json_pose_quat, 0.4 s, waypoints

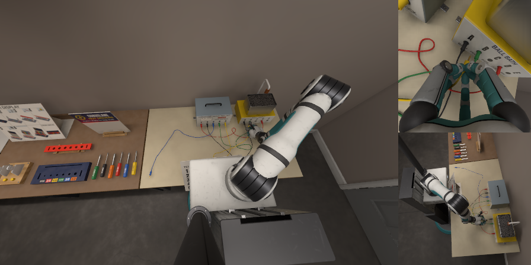R 475 -251 881, 73 0 -69, -23 -94 -24, 7, tips 0 -11 146, 9 -3 146, 7 9 145, -6 11 146, -12 -6 146. Base. Camera 5 180 1792, 45 -3 -89, -7 -100 0
{"arm": {"position": [0.475, -0.251, 0.881], "rotation": [0.065, -0.906, 0.153, -0.389], "gripper": 0.007, "thumb": [0.000, -0.011, 0.146], "index": [0.009, -0.003, 0.146], "middle": [0.007, 0.009, 0.145], "ring": [-0.006, 0.011, 0.146], "little": [-0.012, -0.006, 0.146]}, "base": [0.000, 0.000, 0.000]}

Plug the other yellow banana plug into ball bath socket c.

{"arm": {"position": [0.496, -0.324, 0.858], "rotation": [0.061, -0.905, 0.158, -0.390], "gripper": 0.000, "thumb": [0.000, -0.007, 0.144], "index": [0.004, -0.001, 0.143], "middle": [0.003, 0.005, 0.143], "ring": [-0.003, 0.003, 0.142], "little": [-0.005, -0.002, 0.142]}}
